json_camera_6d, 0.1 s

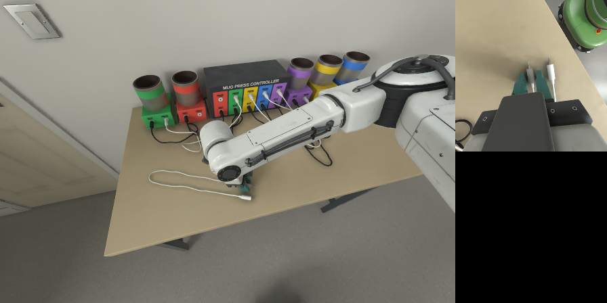R 60 109 509, 37 60 71, -19 80 -57, 23. Base. Head -14 54. Camera 496, 0 -58 -81
{"arm": {"position": [0.060, 0.109, 0.509], "rotation": [0.909, -0.076, -0.410, -0.190, 0.798, -0.571], "gripper": 0.023}, "base": [0.000, 0.000, 0.000], "head": [-0.252, 0.949]}

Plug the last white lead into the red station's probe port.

{"arm": {"position": [0.060, 0.109, 0.510], "rotation": [0.909, -0.075, -0.409, -0.190, 0.799, -0.571], "gripper": 0.000}, "base": [0.000, 0.000, 0.000], "head": [-0.254, 0.950]}
